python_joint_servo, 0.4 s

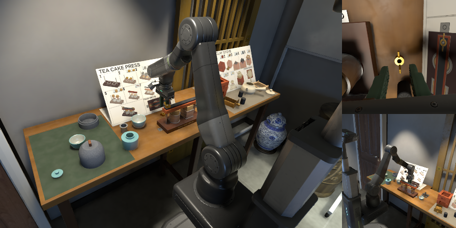R joints 3 39 84 0 57 84, 565 -94 863, 0 0 -100, 100 4 0, 33. Torso joints 378. Base. Camera -210 476 1472, 64 -52 -56, -59 -81 7
arm.servo_j([0.060, 0.681, 1.460, 0.006, 0.998, 1.466])
arm.gripper.move(0.033)
torso.move(0.378)
base.move(0.000, 0.000, 0.000)

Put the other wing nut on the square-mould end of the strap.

arm.servo_j([0.061, 0.743, 1.484, 0.007, 0.911, 1.465])
